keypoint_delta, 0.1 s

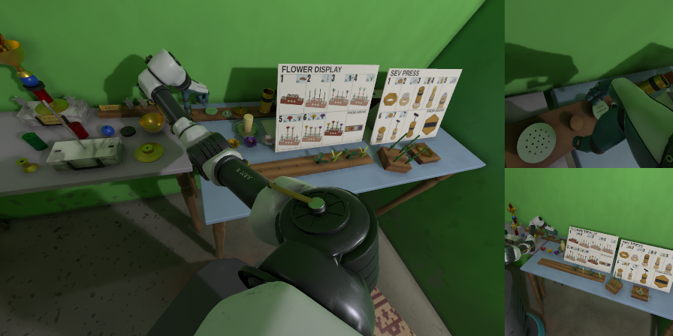R -169 473 650, -1 100 2, 56 -1 83, 66, tips 15 7 124, 24 87 126, 6 87 125, -10 41 62, -22 40 56. Base. Head -56 47. Camera 521, 11 79 60, 99 -13 0

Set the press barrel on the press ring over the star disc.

R543475504482503521499495520t500500500i500500500m500500500r500500502l500500502 B500500500
